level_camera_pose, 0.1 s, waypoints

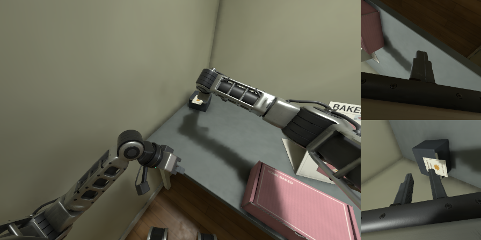R 136 325 533, 22 66 72, -37 74 -56, 30. L 0 424 179, 60 80 3, -71 53 46, 0. Base. Camera 1297, 0 70 71, 100 0 0
R534581383522566572463574444030 L500606295560580503429553546000 B500500500

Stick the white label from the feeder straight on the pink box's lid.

R534581383521566572464574443030 L500606295560580504428552546000 B511500541
